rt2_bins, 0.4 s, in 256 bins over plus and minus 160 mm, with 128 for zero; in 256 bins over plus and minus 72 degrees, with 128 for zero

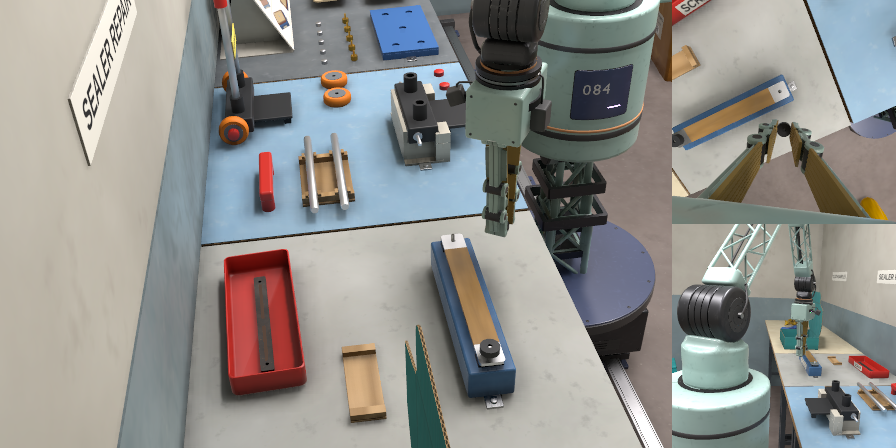R 634 -349 922, 0 0 -100, -83 55 0, 25. Camera 1639 -638 1684, -80 3 -59, 9 99 -8

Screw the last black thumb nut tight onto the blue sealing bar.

0 120 102 131 128 128 186 234
